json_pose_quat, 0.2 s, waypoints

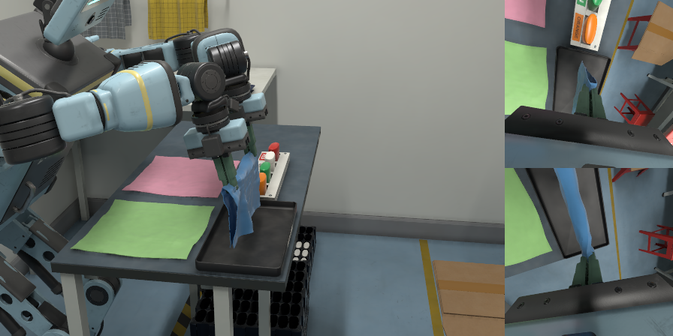R 599 -252 167, 24 0 -97, 97 0 24, 2. L 600 -52 162, 23 0 -97, 97 1 23, 2. Base. Camera 843 -1302 642, -17 91 -38, 98 18 -2
{"right": {"position": [0.599, -0.252, 0.167], "rotation": [0.084, 0.702, 0.702, 0.087], "gripper": 0.002}, "left": {"position": [0.600, -0.052, 0.162], "rotation": [0.080, 0.699, 0.706, 0.081], "gripper": 0.002}, "base": [0.000, 0.000, 0.000]}

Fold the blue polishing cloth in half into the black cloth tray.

{"right": {"position": [0.628, -0.253, 0.163], "rotation": [0.100, 0.700, 0.700, 0.101], "gripper": 0.000}, "left": {"position": [0.632, -0.053, 0.158], "rotation": [0.097, 0.697, 0.704, 0.095], "gripper": 0.000}}
